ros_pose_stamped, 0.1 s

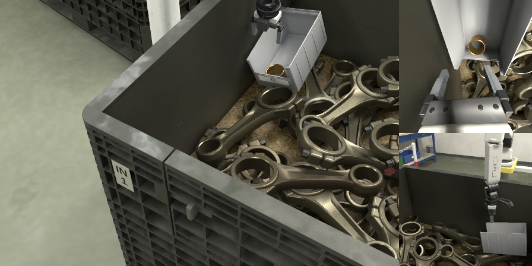R 349 22 243, -5 11 -99, 100 8 -4, 68. Camera 954 -1147 1273, -40 53 -74, 83 56 -4
pose: {position: {x: 0.3491, y: 0.0220, z: 0.2433}, orientation: {x: -0.678, y: -0.732, z: -0.023, w: 0.054}}
gripper: {position: 0.0680}

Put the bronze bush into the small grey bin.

finished: true
